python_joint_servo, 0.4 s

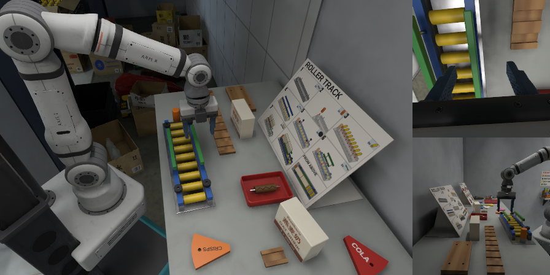R joints 39 -3 122 0 61 94, 338 -224 124, 1 0 -100, 73 -68 1, 74. Torso joints 360. Base. Camera -152 -588 683, 60 41 -69, 56 -83 -1
arm.servo_j([0.681, -0.057, 2.129, 0.005, 1.065, 1.640])
arm.gripper.move(0.074)
torso.move(0.360)
base.move(0.000, 0.000, 0.000)

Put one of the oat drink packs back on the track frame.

arm.servo_j([0.583, 0.124, 1.836, 0.005, 1.180, 1.738])
base.move(0.000, 0.000, 0.001)
